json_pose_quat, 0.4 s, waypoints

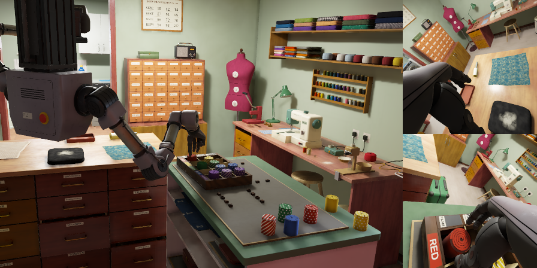R 542 -374 1000, 0 3 -100, 100 9 0, 59, tips 15 10 124, 24 84 125, 5 84 125, -11 40 65, -27 37 59. L 416 414 1378, 0 0 -100, -100 0 0, 96, tips 15 12 123, 26 -105 124, 5 -106 125, -16 -106 122, -40 -102 103. Base. Camera -1099 -1171 1545, 88 41 -24, 42 -90 3
{"right": {"position": [0.542, -0.374, 1.000], "rotation": [0.012, -0.673, -0.740, -0.012], "gripper": 0.059, "thumb": [0.015, 0.010, 0.124], "index": [0.024, 0.084, 0.125], "middle": [0.005, 0.084, 0.125], "ring": [-0.011, 0.040, 0.065], "little": [-0.027, 0.037, 0.059]}, "left": {"position": [0.416, 0.414, 1.378], "rotation": [0.000, -0.707, 0.707, 0.000], "gripper": 0.096, "thumb": [0.015, 0.012, 0.123], "index": [0.026, -0.105, 0.124], "middle": [0.005, -0.106, 0.125], "ring": [-0.016, -0.106, 0.122], "little": [-0.040, -0.102, 0.103]}, "base": [0.000, 0.000, 0.000]}

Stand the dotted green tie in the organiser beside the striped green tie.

{"right": {"position": [0.500, -0.521, 1.011], "rotation": [0.003, -0.483, -0.875, -0.003], "ring": [-0.011, 0.040, 0.066], "little": [-0.027, 0.038, 0.060]}}
